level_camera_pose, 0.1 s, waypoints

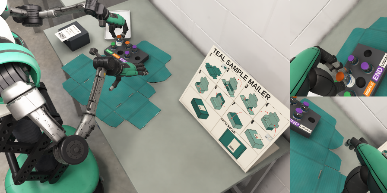R -86 1009 860, 0 100 0, 76 0 65, 96, tips 15 -36 106, 21 130 107, 4 130 108, -12 131 104, -30 123 86. L -132 998 1133, 0 100 1, -94 0 -34, 13, tips 14 -31 124, 24 -59 127, 6 -60 125, -10 -42 56, -22 -42 51. Base. Camera 1947, -1 79 61, 100 1 0
R478752465500600500576500565096t500500500i500500500m500500500r500500500l500500500 L467750533500600501406500466013t500500500i500500500m500500500r500500500l500500500 B500500500

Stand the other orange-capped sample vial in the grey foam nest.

Ri500501499r500499500l499502498 L467757531500600501406500467001t502492498i499507497m501501500l501502501
